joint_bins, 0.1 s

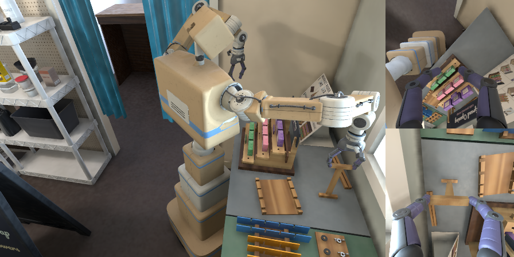R joints 126 65 -141 82 -77 14 -33, 330 -570 1018, -6 -5 -100, -71 70 1, 75, tips 0 -46 146, 0 45 147. L joints 133 9 -106 106 -69 38 8, 326 97 1167, 0 0 -100, 100 0 0, 34, tips 0 26 146, 0 -25 147. Torso joints 593. Base. Camera -510 -808 1813, 38 67 -64, 83 -55 -8

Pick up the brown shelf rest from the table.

129 130 127 128 127 127 126 121 128 128 128 128 128 128 128 128 128 128 128 128 128 69 128 128 128 128 128 128 128 128 128 128
